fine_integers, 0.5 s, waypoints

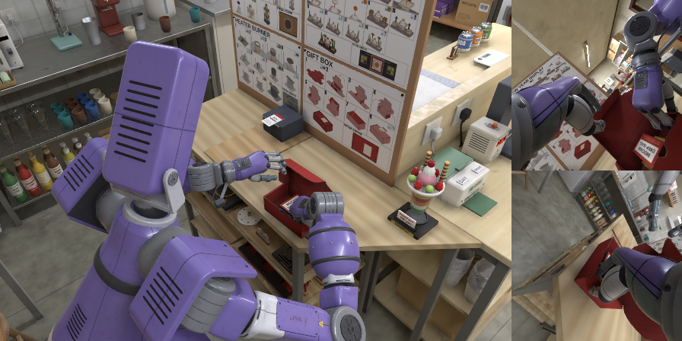R 507 -35 890, 35 0 -94, -7 100 -3, 0, tips 15 37 123, 23 53 125, 7 52 124, -10 43 55. L 491 74 1031, 75 -14 -64, -53 46 -72, 21, tips 15 -29 124, 21 -65 125, 4 -67 125, -12 -68 122. Base. Camera -83 -570 1800, 46 60 -66, 76 -65 -6
50706,-3511,88978,-1043,27815,-254,8,1497,3729,12328,2279,5284,12490,707,5190,12423,-1042,4276,5545,49070,7383,103061,-11678,20742,-7163,2141,1540,-2947,12371,2103,-6479,12499,443,-6696,12490,-1236,-6756,12170,0,0,0

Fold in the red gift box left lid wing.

50684,-3565,88339,-1073,27887,-312,0,1997,7129,10532,1864,3181,11390,427,3598,11432,-1040,4280,5537,47922,9239,101736,-8092,23778,-5162,2650,1543,-2601,12424,2102,-6719,12511,444,-6758,12504,-1239,-6740,12171,7,13,0
